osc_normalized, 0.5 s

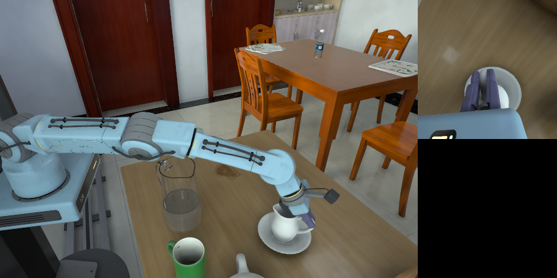R 834 -273 87, 48 -25 -84, -46 -89 0, 12. Base. Camera 520 -728 657, 10 85 -52, 99 -13 -4

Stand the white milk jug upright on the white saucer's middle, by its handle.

[-0.001, 0.008, -0.006, -0.003, -0.003, 0.000, -0.01, 0.000, 0.000, 0.000]
